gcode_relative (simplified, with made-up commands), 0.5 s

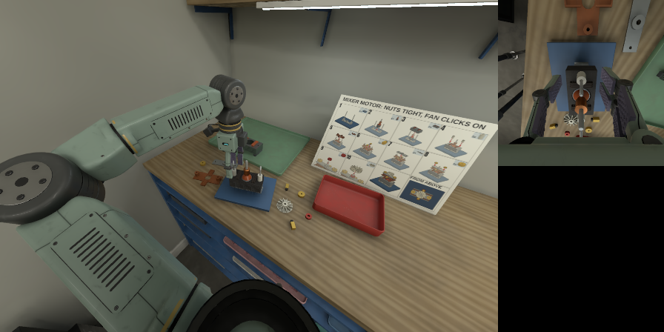R 658 80 967, 0 0 -100, 97 -24 0, 62. Base. Head 3 42. Camera 240 4 1349, 74 4 -67, 5 -100 0

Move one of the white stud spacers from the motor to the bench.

G91 G1 X0.2 Y-0.1 Z-9.2 A0.2 B-0.4 C0.1 S26.4
